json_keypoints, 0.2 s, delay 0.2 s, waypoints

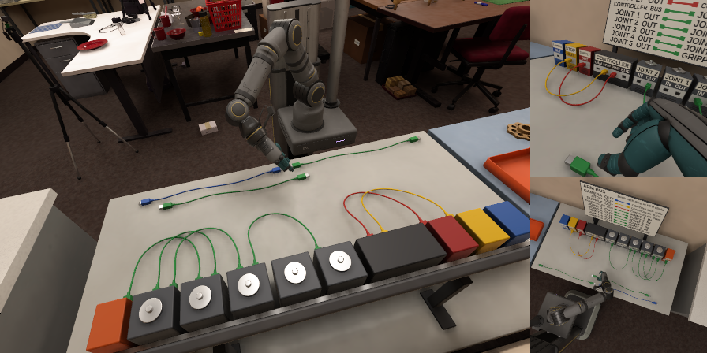R 425 -183 85, -3 57 -82, 100 6 1, 16, tips 13 19 105, 13 59 105, 5 36 62. Base. Camera 951 -318 611, -69 7 -72, 20 98 -9
{"arm": {"points": [428.5, -251.4, 183.3, 407.7, -184.1, 84.5, 443.2, -182.1, 84.8], "thumb": [12.8, 19.4, 104.7], "index": [12.7, 59.0, 105.5], "middle": [4.9, 36.1, 62.2]}, "base": [0.0, 0.0, 0.000]}

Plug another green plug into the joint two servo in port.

{"arm": {"points": [429.9, -253.7, 182.0, 409.1, -186.2, 83.5, 444.4, -184.2, 83.7], "thumb": [12.7, 19.5, 104.7], "index": [12.5, 59.3, 105.4], "middle": [4.8, 36.5, 61.9]}, "base": [-5.4, 10.9, 0.000]}
